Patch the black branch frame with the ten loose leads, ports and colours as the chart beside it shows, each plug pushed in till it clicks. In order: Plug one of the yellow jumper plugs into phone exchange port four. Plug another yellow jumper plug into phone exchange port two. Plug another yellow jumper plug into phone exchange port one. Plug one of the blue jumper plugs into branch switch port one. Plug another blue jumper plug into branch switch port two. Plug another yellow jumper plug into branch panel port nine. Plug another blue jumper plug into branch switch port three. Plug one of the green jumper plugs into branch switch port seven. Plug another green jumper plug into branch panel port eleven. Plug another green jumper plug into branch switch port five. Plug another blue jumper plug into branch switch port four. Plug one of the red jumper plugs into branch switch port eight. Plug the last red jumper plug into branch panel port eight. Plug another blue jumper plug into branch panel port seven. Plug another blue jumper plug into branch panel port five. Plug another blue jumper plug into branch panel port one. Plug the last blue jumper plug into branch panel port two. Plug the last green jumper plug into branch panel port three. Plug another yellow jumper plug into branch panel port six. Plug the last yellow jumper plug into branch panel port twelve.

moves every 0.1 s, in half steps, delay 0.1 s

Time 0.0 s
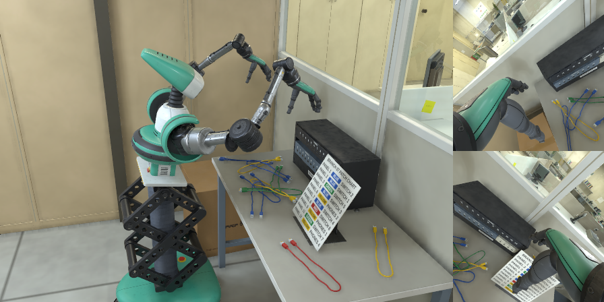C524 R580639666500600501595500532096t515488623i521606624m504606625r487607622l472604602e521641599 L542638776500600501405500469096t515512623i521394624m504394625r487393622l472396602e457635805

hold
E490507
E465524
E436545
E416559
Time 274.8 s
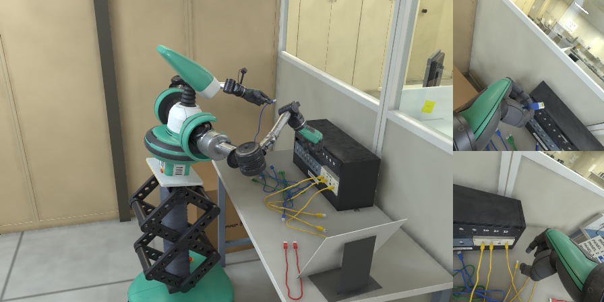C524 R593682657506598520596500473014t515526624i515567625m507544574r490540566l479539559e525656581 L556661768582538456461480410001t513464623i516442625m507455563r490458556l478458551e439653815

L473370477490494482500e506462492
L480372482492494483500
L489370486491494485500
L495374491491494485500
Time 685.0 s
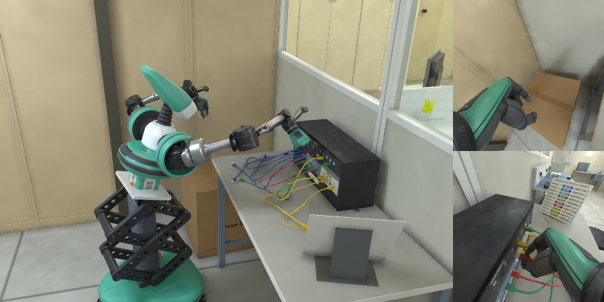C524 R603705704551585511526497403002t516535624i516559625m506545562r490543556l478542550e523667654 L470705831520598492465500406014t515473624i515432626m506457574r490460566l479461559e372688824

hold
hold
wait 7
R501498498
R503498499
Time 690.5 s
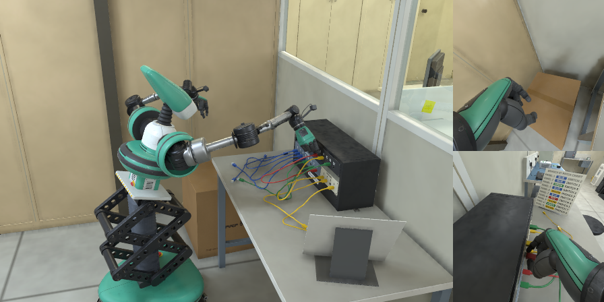C524 R609705708551585510511506401002t504540620i515569626m506545562r490543556l478542550e524669667 L470705831520598492465500406014t515473624i515432626m506457574r490460566l479461559e372688824

R499498502
R496498500
R493500496500496496500
R486504492498492492500
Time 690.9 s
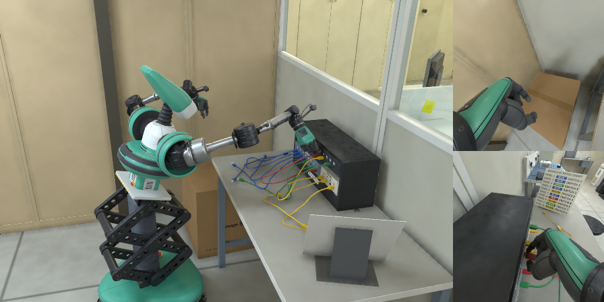C524 R609705708551585511511506401004t504538620i514570626m506545562r490543556l478542550e524669667 L470705831520598492465500406014t515473624i515432626m506457574r490460566l479461559e372688824

R479506488498488487500i501498500
R476508486499488486500
R477506484499486486500t502496501i500499500m500499502r500499502l500499501
R480508486497488489500t504495502i500498500m500499504r500498504l501498503
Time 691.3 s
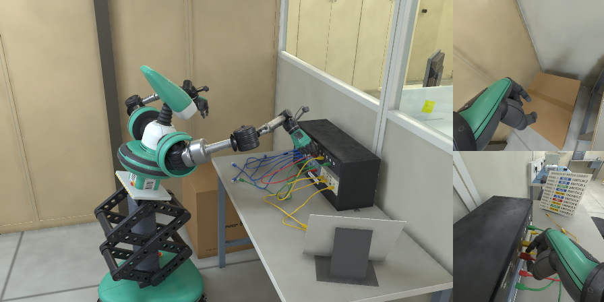C524 R605706706558580514520503402003t504538620i515567626m506545562r490543556l478542550e524668656 L470705831520598492465500406014t515473624i515432626m506457574r490460566l479461559e372688824

R484504491498490492500t506494503m500499506r500498504l500499503
R490504497498494495500t507495503i500498500m500500505r500499504l501499506
Rt506496502m500500503r500500504l501499504
R498500499t504498501m500500502r500500504l500500503
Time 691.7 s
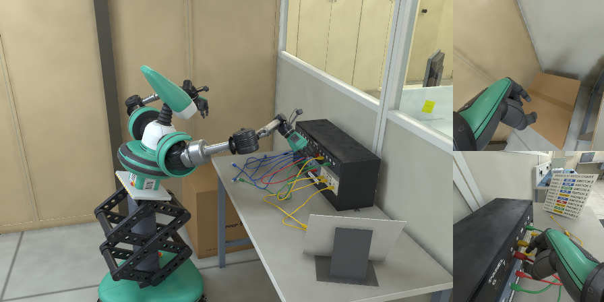C524 R603707704562577517526500403009t511531623i515566626m506544568r490541561l478540556e523668648 L470705831520598492465500406014t515473624i515432626m506457574r490460566l479461559e372688824

Rt503499501i500499500m500500506r500499505l500499503
Rt502504501i501494500
hold
Rt500505500i500494500
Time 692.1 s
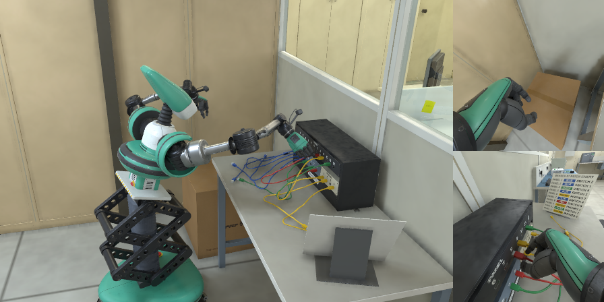C524 R602707704562577517526500403007t515531625i516563626m507543574r490540566l478539559e523668648 L470705831520598492465500406014t515473624i515432626m506457574r490460566l479461559e372688824

Rt500506500i500494500
Rt500506500i500494500
Rt500506500i500498500
Rt501509497i502489497m500500499r500500499
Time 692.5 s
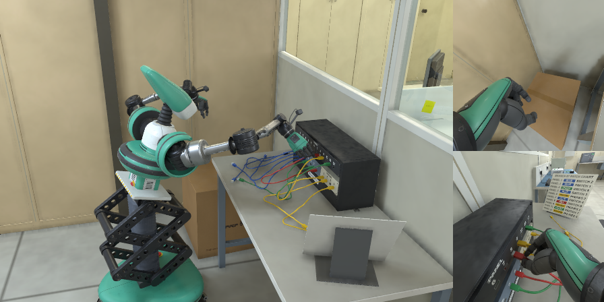C524 R602707704562577516526500403000t515537625i516558627m507544574r490540566l478539559e523668648 L470705831520598492465500406014t515473624i515432626m506457574r490460566l479461559e372688824

Rt501510497i502487497m500500498r500500498l501500499
Rm500500497r500500497l501501498
hold
Rt501511497i502489496m500500498
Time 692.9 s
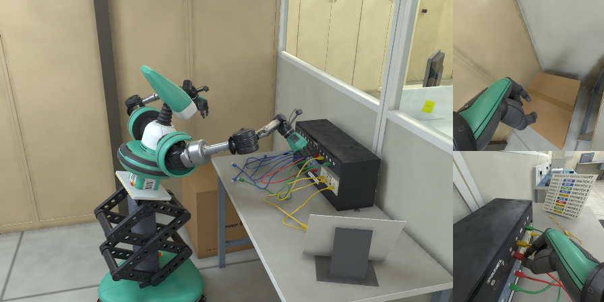C524 R602707704562577516525500403000t515537625i516555626m507544572r490540564l479539558e523668648 L470705831520598492465500406014t515473624i515432626m506457574r490460566l479461559e372688824

Rt501512496i502488496r500501499l500500499
Rt501513496i502487495m500500499
R505500503t501514496i503485495m500500499r499501499l500500499
R510500503t501515495i503484494r499500499
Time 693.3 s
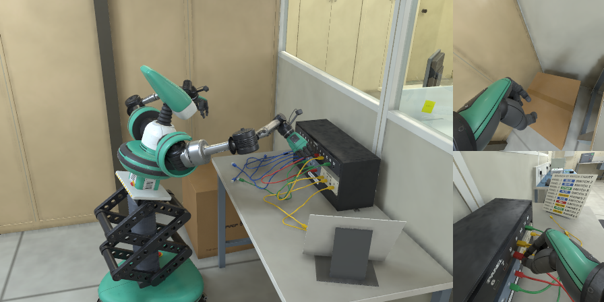C524 R602707704562577516525500403000t515539625i516555626m507544571r491541563l479540557e523668648 L470705831520598492465500406014t515473624i515432626m506457574r490460566l479461559e372688824

R514498503t501515495i503483494m500500499l500500499
R519500506t501516494i503481493m500500499r500500499
R523502508t502517493i504480492
R523504508t502518493i504480492m500500499r500501499
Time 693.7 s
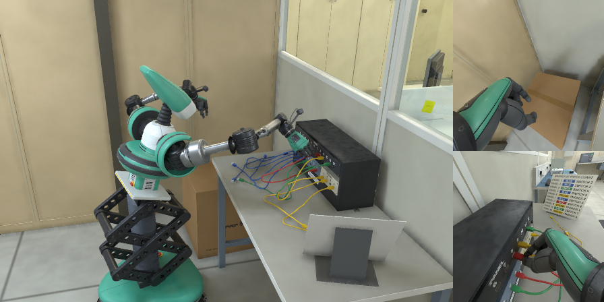C524 R604706704562577516525500403000t515540625i516554626m507544569r490541562l479540556e523668649 L470705831520598492465500406014t515473624i515432626m506457574r490460566l479461559e372688824

R519502506t502519493i504479492l500500499
R521504507t502520492i504478491m500500499r500500499
R521504507i505477490m500500499r500500499
Rt504522491i505476490r500500499
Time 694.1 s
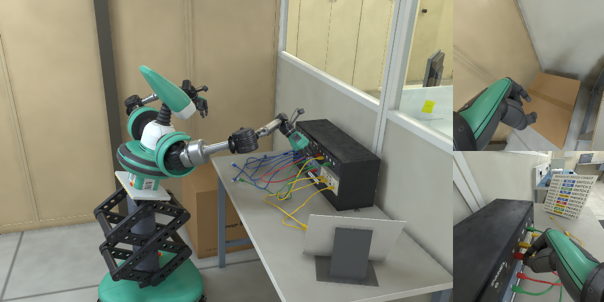C524 R604706704561577516525500403000t514541624i516553626m507544568r490541561l478540555e523668651 L469704831520598492465500406014t515473624i515432626m506457574r490460566l479461559e372688824

Rt504523490i505475489m500500499l501501499
Rt504524490i505474488
Rt504525489i505474487m500500499r500500499
R517504507t504523490i505475489
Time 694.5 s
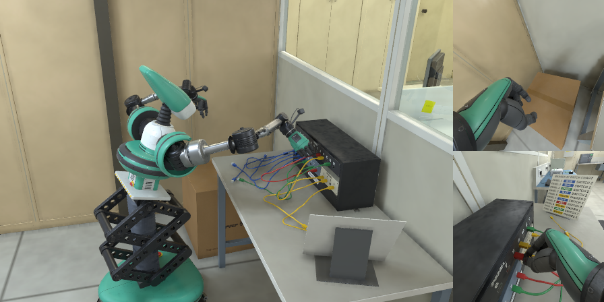C524 R604706704561577516525500403000t514542624i516552626m507544567r490541560l479541554e523668651 L469704831520598492465500406014t515473624i515432626m506457574r490460566l479461559e372688824

R504504505t503511495i503487494m500500502r500500502l500500501
R496504502t501495499i499506500m500500506r500499505l501499504
R497504501t501487500i498515500l500499503
Rt501486500i498513499m500500505r500499504l500500503
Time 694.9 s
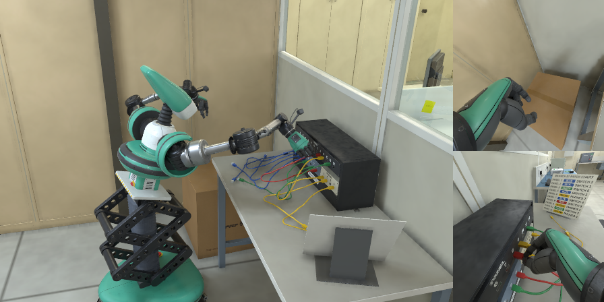C524 R604707704562577516525500403000t515540624i517555626m507544571r490541563l479540557e523668649 L470705831520598492465500406014t515473624i515432626m506457574r490460566l479461559e372688824

Ri498512499r500500502l500500502
Rt500497500i499505499
Ri500500501
Ri500498501l500499501
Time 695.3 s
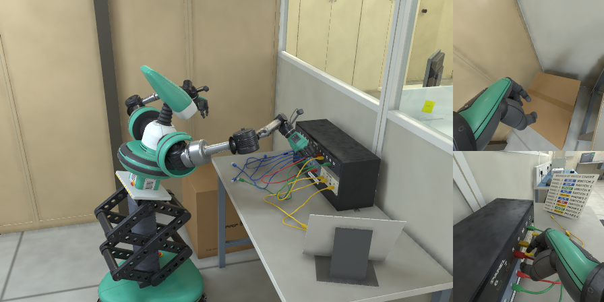C524 R604707704562577517526500403013t515528624i515567625m507544574r490540566l479540559e523668649 L470705831520598492465500406014t515473624i515432626m506457574r490460566l479461559e372688824

hold
Ri500498500
hold
hold
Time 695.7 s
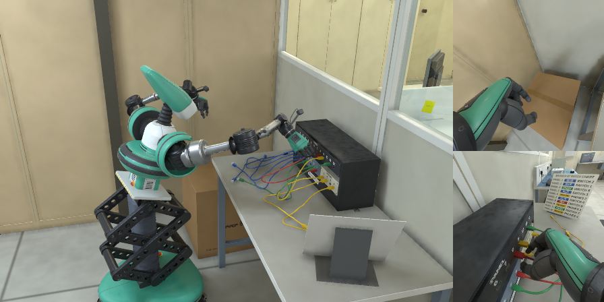C524 R603707704562577517526500403011t515529624i515565626m507544574r490540566l478539560e523668649 L470705831520598492465500406014t515473624i515432626m506457574r490460566l479461559e372688824

hold
R494492499
R488486498
R474476497500498500500e491484483
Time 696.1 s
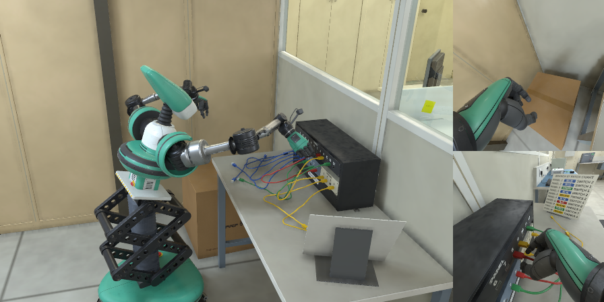C524 R603706704562577516526500403011t515529624i515565626m507544574r490540566l478539560e523668649 L470705831520598492465500406014t515473624i515432626m506457574r490460566l479461559e372688824

R462470499500494500500e489482475
R445474508500484500500e484484459
R432486519500472500500t500498501i500502500
R418504532500458500500
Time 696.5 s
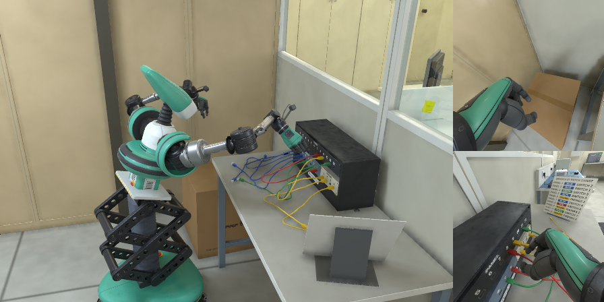C524 R594701705561577521533500406011t515529624i515565626m507544574r490540566l478539560e521665644 L470705831520598492465500406014t515473624i515432626m506457574r490460566l479461559e372688824

R411516544500448500500t500498500i500502500
R404526551499442502500
R403528553499440502500
R402528555500440500500
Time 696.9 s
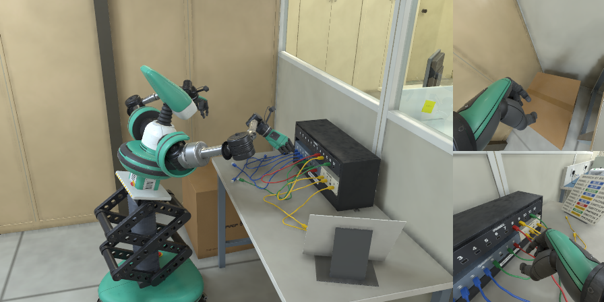C524 R575705715549577541565499424014t515526624i515567626m507544574r490540566l478539560e518666633 L470705831520598492465500406014t515473624i515432626m506457574r490460566l479461559e372688824

R404530556500440500500e487512465
R405530554500440500500
R406528557500438500500
R417528565500438500500
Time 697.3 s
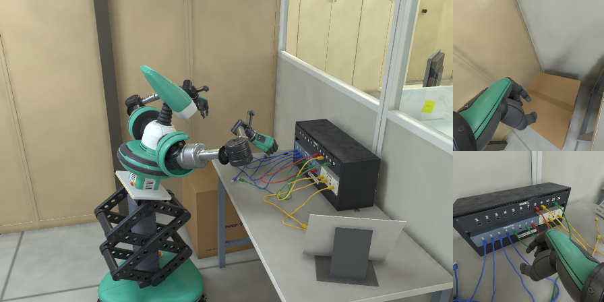C524 R554711727529577557590498457014t515526624i515567626m507544574r490540566l478539560e515669625 L470705831520598492465500406014t515473624i515432626m506457574r490460566l479461559e372688824

R428526574500438500500
R432530576500440500500e510506515
R428536574500440500500e512504519
R427550564500438500500e513514517
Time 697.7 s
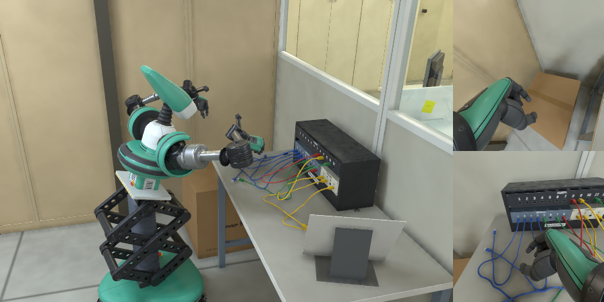C524 R538717742503577564600497499014t515526624i515567626m507544574r490540566l478539560e516672626 L470705831520598492465500406014t515473624i515432626m506457574r490460566l479461559e372688824

R428562554503440499500e514520515
R436572544503446499500
R445574540502454501500
R460568537500468500500
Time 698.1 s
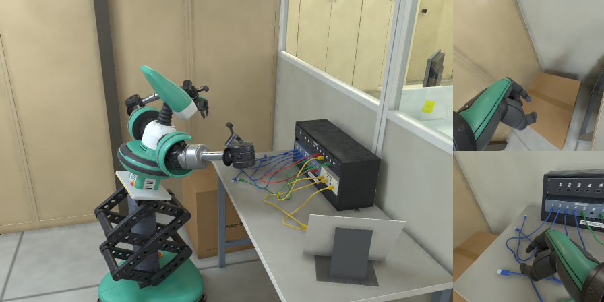C524 R522729753478577560592496538014t515526624i515567626m507544574r490540566l478539560e519675630 L470705831520598492465500406014t515473624i515432626m506457574r490460566l479461559e372688824

R476554535500480500500
R487536527500490500500
R493522517
hold
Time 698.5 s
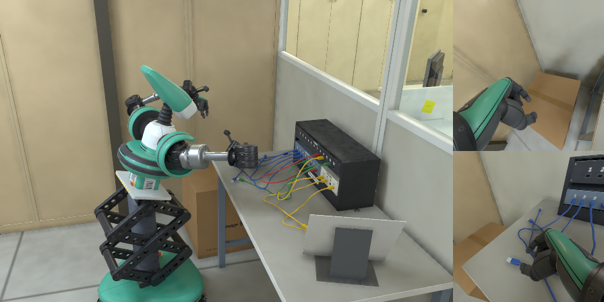C524 R517740759470577556587497550014t515526624i515567626m507544574r490540566l478539560e523680638 L470705831520598492465500406014t515473624i515432626m506457574r490460566l479461559e372688824

hold
hold
R500500500
hold
R502502501
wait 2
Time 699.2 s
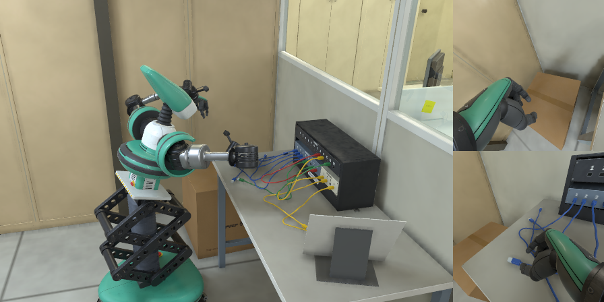C524 R517740759471577557587496550014t515526624i515567626m507544574r490540566l478539560e524681639 L470705831520598492465500406014t515473624i515432626m506457574r490460566l479461559e372688824

hold
R496504507502498501500
R492512514
R487524523503498502500
R487530527505498503500t500503500i500496500e510524527
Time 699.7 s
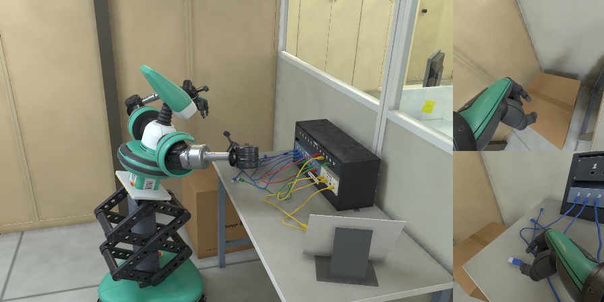C524 R516742761470576557586497551014t515526624i515567626m507544574r490540566l478539560e524682640 L470705831520598492465500406014t515473624i515432626m506457574r490460566l479461559e372688824

R489532524t500505500i500494500e508524530
R491530516i500494500e506522522
R494524510501500498500t500504500i501494500e504520514
R497516505t500504500i501494500
